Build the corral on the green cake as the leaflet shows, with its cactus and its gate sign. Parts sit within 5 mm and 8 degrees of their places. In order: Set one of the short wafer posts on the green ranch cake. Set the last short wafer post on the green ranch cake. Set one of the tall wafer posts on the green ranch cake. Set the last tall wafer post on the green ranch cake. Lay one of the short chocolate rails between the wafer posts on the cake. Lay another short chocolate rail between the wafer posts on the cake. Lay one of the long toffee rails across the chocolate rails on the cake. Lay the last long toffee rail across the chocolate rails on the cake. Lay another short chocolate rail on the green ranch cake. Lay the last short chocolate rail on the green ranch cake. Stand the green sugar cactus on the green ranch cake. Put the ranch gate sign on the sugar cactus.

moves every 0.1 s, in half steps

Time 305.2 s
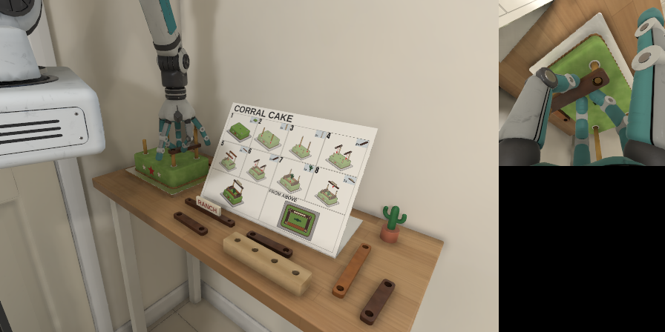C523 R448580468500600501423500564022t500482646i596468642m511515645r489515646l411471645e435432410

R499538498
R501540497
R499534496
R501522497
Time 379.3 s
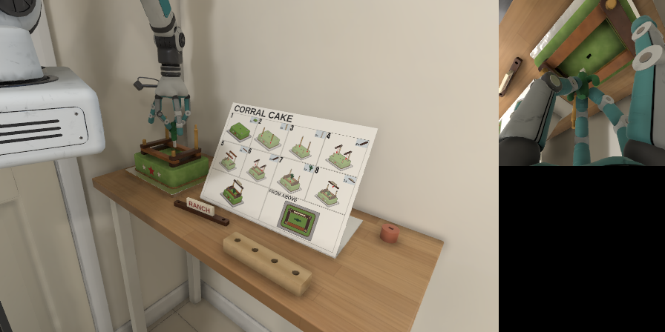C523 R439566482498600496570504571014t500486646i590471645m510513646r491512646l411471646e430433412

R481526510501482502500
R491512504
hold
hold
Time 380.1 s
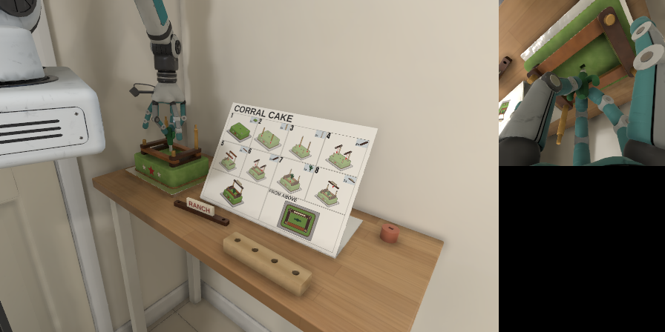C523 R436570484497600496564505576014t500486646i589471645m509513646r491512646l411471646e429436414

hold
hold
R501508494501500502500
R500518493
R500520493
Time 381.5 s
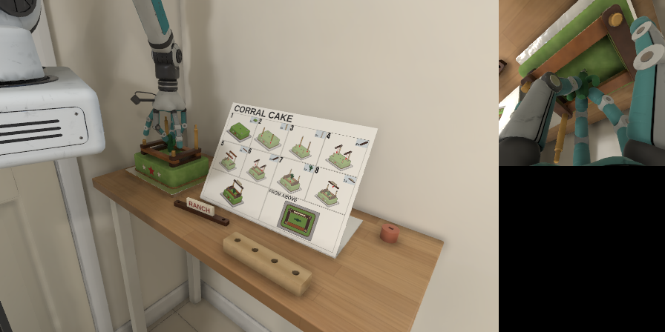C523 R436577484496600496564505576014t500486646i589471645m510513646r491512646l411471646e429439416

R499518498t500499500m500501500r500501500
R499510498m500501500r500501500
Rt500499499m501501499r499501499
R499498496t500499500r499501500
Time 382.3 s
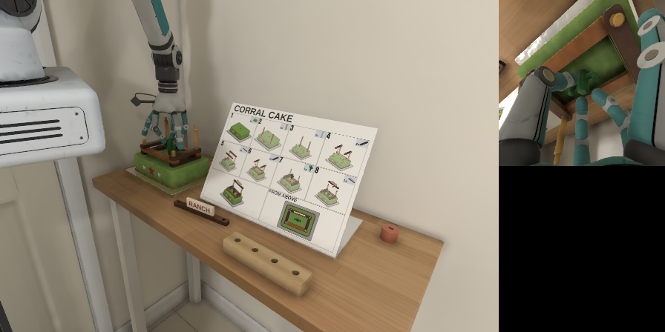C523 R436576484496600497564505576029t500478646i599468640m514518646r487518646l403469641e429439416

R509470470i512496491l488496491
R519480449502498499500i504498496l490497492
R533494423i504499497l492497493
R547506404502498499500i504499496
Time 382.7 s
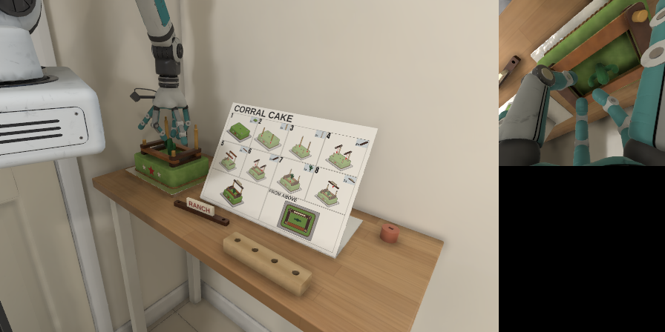C523 R441572473497600497564504577030t500477646i609465633m514519647r486519646l390464631e431431410

R557520398502496499500
R560532395502494499500i503499497
R559542396501492497500
R554550397502492496500
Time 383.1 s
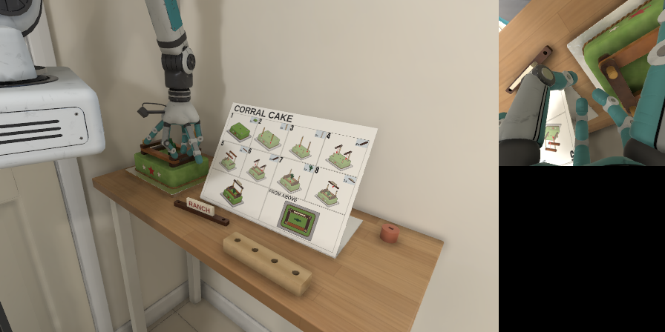C523 R452578454497600499561503579030t500477646i612464630m514519647r486519646l388463629e439428404

R550554398502492496500
R549554400501492497500
R544548411501492497500
R537542425502492499500
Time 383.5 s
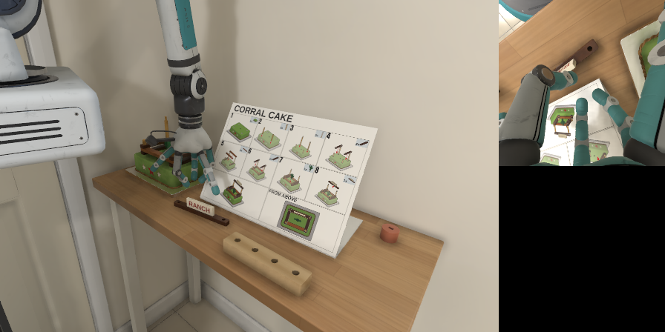C523 R464591431500600500555500583030t500477646i613464629m514519647r486519646l388463629e451431403

R523534448
R513526472
R504514488499500498500
R499504496
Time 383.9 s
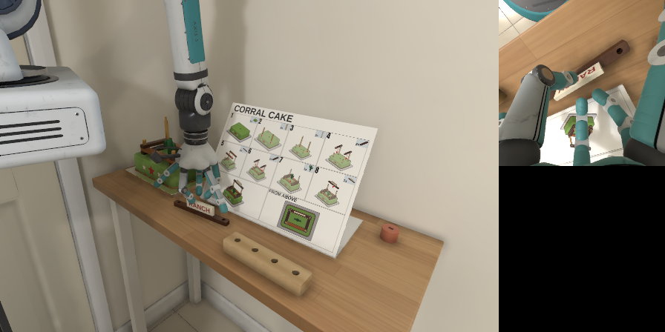C523 R468597424500600500554500584030t500477646i613464629m514519647r486519646l388463629e456435404

hold
hold
R499508498t500501500m499498500r501499500
R497516499t500505500m497496500r503497500
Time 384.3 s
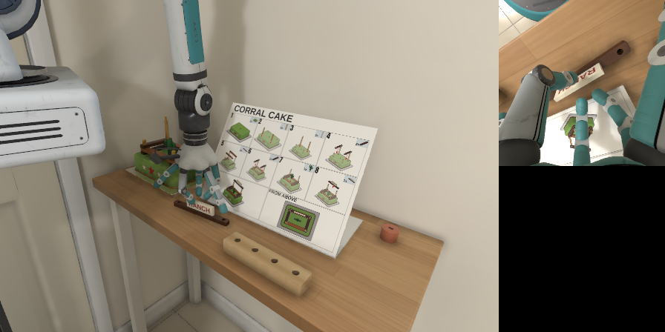C523 R468598424500600500554500584030t500477646i613464629m514519647r487519646l388463629e456436404

R497520499m497496500
R499520498t500505500m497496500r503496500
R501514497t500505500m497495500r502496500
R501506497t500505500m497495500r502496500
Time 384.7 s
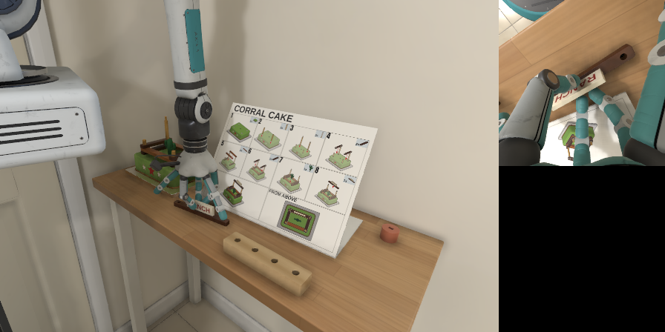C523 R467602424500600500553500585018t500483647i613464629m510514647r490515647l388463629e457440407

Rt500505500m496495500r503496500
Rt500505500m496495499r503496500
Rt500505500m496495499r503496500
Rt500500499m499499499r503496500
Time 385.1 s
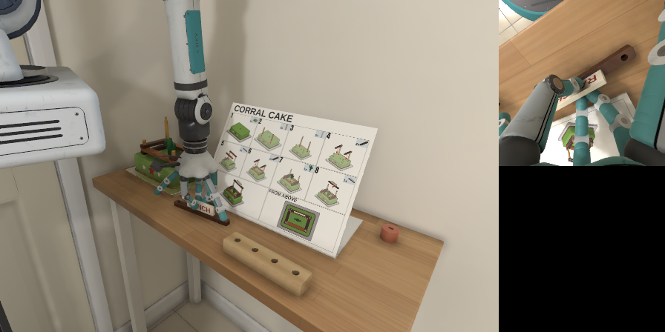C523 R468603424500600500554500584008t500488647i613464629m507510648r492510647l388463629e458440407

Rt500499499r504495499
Rt500505498m497496498r502497498
R499492498t500511495i496501504m494492495r504494495l503501503
R499484498t500516492i494502505m491489493r507491493l506502505
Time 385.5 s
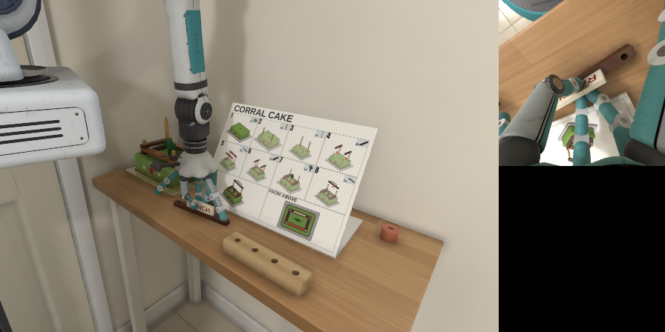C523 R468602424500600500554500584006t500489647i612464630m507509647r493509647l388464630e457440407

R494466506500498500500i494502505m492489492r508490492l506502505
R486450519i494502505l506502505
R473432542500498500500i494502505l506502505
R462418561500496500500i494502505l506502504
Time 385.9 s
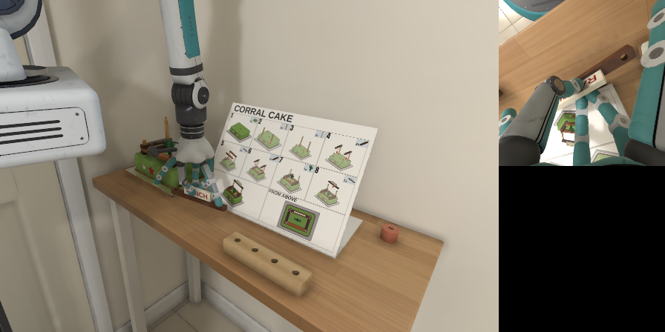C523 R464592429500600500553500585005t500490647i605466636m506508647r494509647l395466636e451432403

R457410576500494500500i494502504m492489492l506502504
R454408583i495502504l506502504
R457414591501500502500i496501503l507502504
R460422599501504502500i497501502l507502504
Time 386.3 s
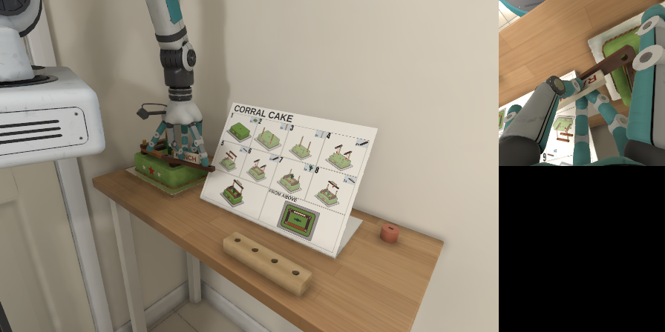C523 R455573447500600500551500586005t500490647i599468641m506508647r494509647l403468641e438422399

R463432606500510500500i501500499l507502504
R464440613500512500500
R466448616501514502500i499500500r507491493l504501502
R471454615501514502500
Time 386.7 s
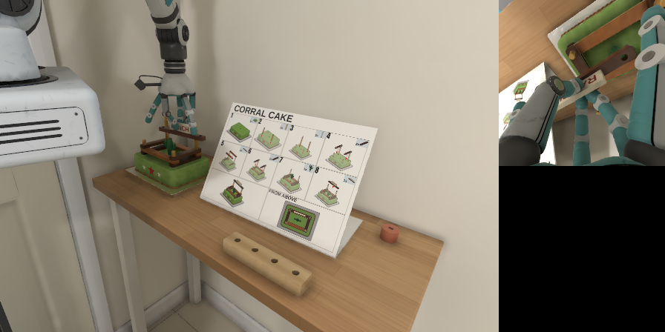C523 R447560472500600500558500582005t500490647i598468641m506508647r494509647l410470645e432424403

R476460605503512501500i496501502
R479468588502510499500i496501502
R484482563i496501502
R491496537501502502500i496501502m491488492
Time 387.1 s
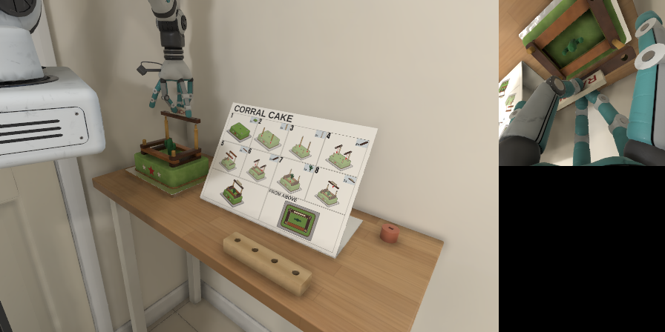C523 R442554492501600500564500577005t500490647i593470643m506508647r493509647l411471645e430431410

R496500515501502502500
R499498503i497501501r508491493
R501498497502500499500
hold
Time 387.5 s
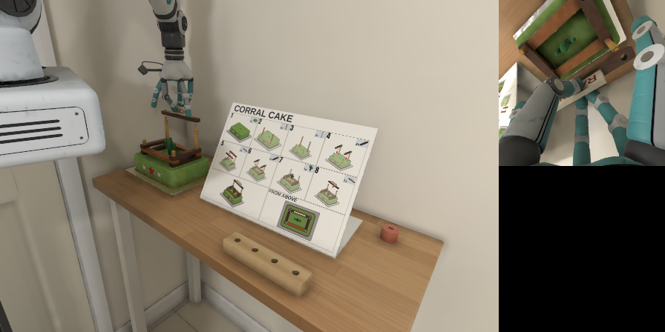C523 R442554495500600500564500577005t500490647i590471645m506508647r493509647l411471645e430433411

hold
R499502496501500502500
R501506497
R502510496501498502500
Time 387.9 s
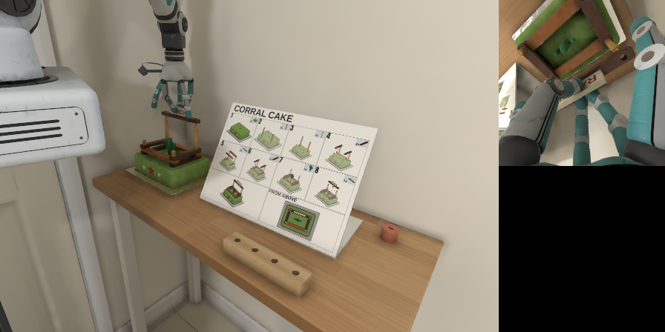C523 R442555494499600501564500577005t500490647i589471645m506508647r493509647l411471645e430433412

R501512497
R499512496500500500500
R498508497t499513492m491488491r508492494
R499504496
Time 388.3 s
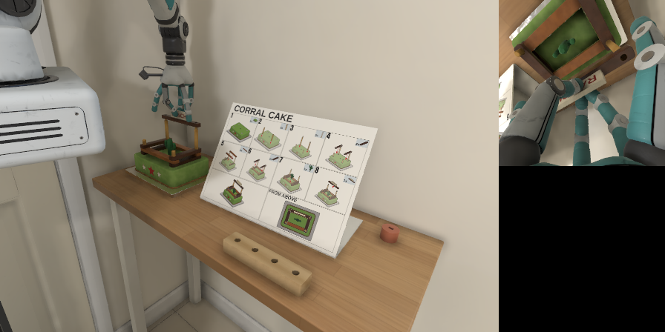C523 R442558494499600501564500577005t500490647i589471645m506508647r493509647l411471645e430434413

R501500497
hold
hold
R498502497500502500500t499510494m493491493r506494495
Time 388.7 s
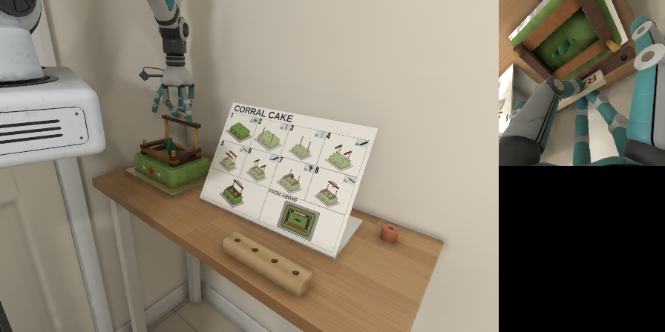C523 R442558495499600501564500577005t500490647i589471645m506508647r493509647l411471645e430435413

R498506497t500503498m497497498r502498498
R498506497500502500500t500499500m500501500r500501500
R499502496
Rm500501500r500501500
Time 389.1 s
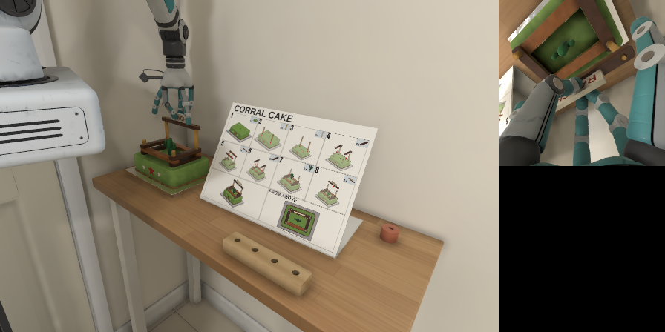C523 R442560494499600500565500576009t500488647i589471645m507510648r492510647l411471645e430435413

R499496496t500499500m501501500r499501500
R498490497t500497499m502502499r498502499
R498482497t500493499i508498496m504505499r497504499l492498496
R499470496t500491500i513496492m505507500r495507500l485496491
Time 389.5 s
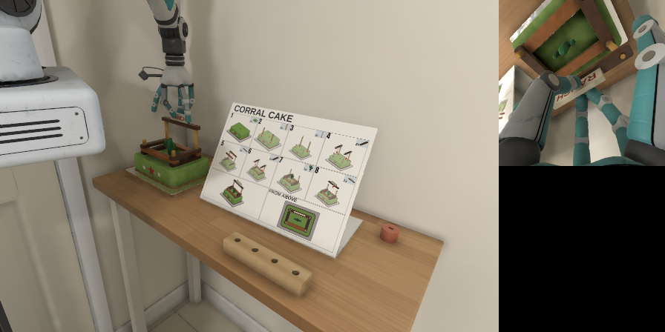C523 R442558494499600500565500576017t500483646i593470643m509513647r490513646l407470643e430434413

R498460489t500490500i513496492m506509500r494509500l485495491
R495454470t500490500i512496492m507509500r493510500l487496491
R490450452t500490500i509497494m507509500r493510500l490497492
R485442433500498500500t500489500i507497494m507509500r493510500l493498494
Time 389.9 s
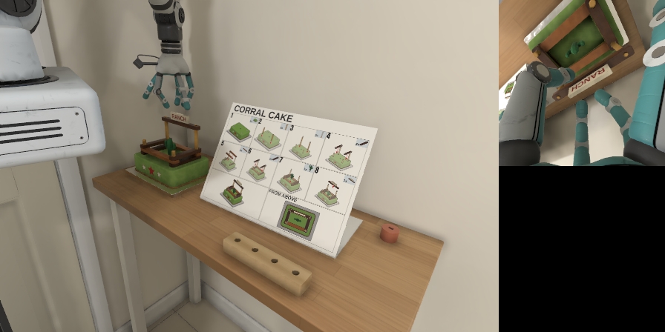C523 R441548487499600501565500576043t500470647i608465634m517523647r482524646l391465632e429427406

R482436423499498498500t500490500i506498495m507509500r494508500
R484438425499498498500
R487448437l499499499
R491464453m501501500
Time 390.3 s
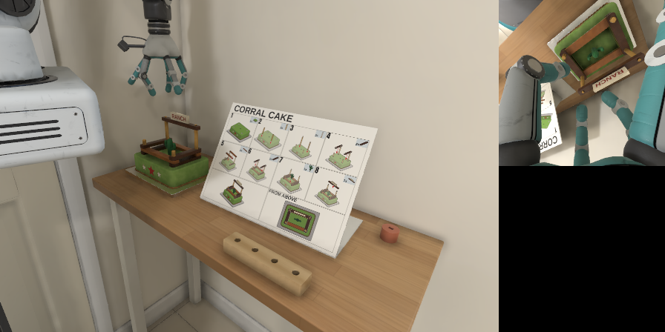C523 R438536473500600501564499577060t500462647i613463629m522531647r478530646l388463629e426414391

R493476471
R497488485
hold
R501498497
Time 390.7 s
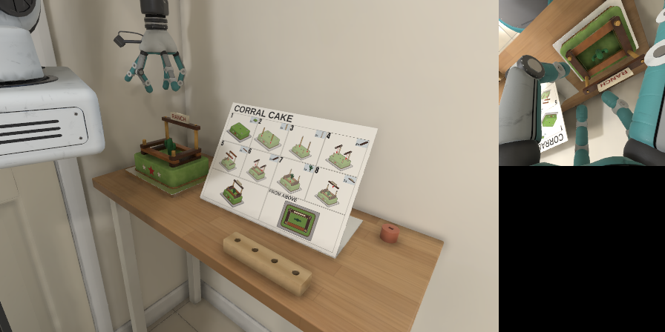C523 R437534470500600500564500577060t500462647i613463629m522531647r478531646l388463629e426412387

hold
hold
hold
hold
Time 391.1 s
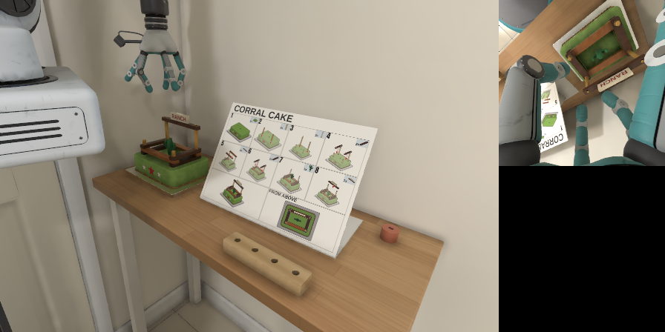C523 R437534470500600500564500577060t500462647i613463629m522531647r478531646l388463629e426412387

hold
hold
hold
hold
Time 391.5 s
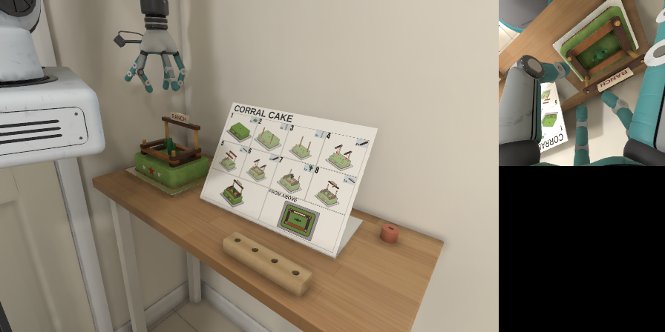C523 R437534470500600500564500577060t500462647i613463629m522531647r478531646l388463629e426412387

done
